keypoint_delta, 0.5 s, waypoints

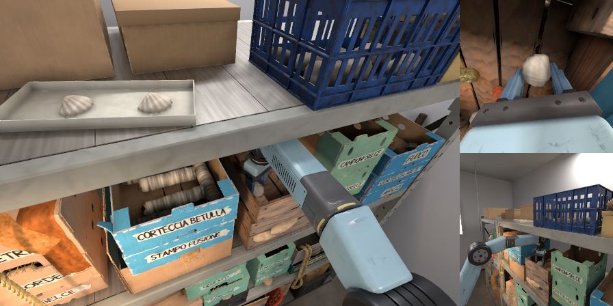R 110 581 508, 0 100 0, -69 0 -73, 54. Camera 1836, 3 66 75, 100 -4 0

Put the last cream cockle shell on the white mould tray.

R494501513517501463483501538
